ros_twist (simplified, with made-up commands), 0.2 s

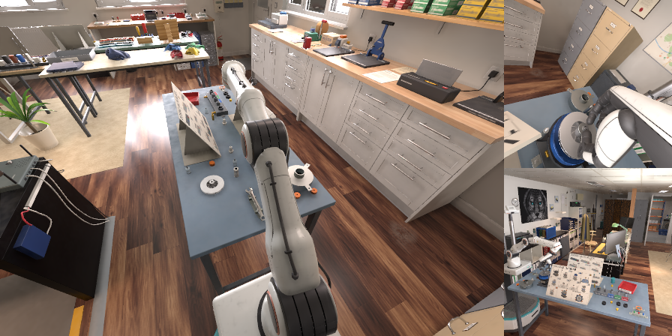R 657 -188 160, 0 -1 -100, -85 -52 1, 4, tips 24 48 155, 26 85 156, 9 62 105, -14 57 94, -30 55 84. Base. Head -22 45. Camera 18 125 689, 66 -27 -71, -37 -93 0

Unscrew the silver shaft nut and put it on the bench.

twist: {linear: {x: 0.000, y: 0.000, z: 0.000}, angular: {x: 0.00, y: 0.00, z: 0.00}}
gripper: {position: 0.004}
thumb: {thumb_x: 0.000, thumb_y: 0.000, thumb_z: 0.000}
index: {index_x: 0.000, index_y: 0.000, index_z: 0.000}
middle: {middle_x: 0.000, middle_y: 0.000, middle_z: 0.000}
ring: {ring_x: 0.000, ring_y: 0.000, ring_z: 0.000}
little: {little_x: 0.000, little_y: 0.000, little_z: 0.000}
cmd_vel: {linear: {x: 0.000, y: 0.000}, angular: {z: 0.00}}
head: {pan: 0.00, tilt: 0.00}
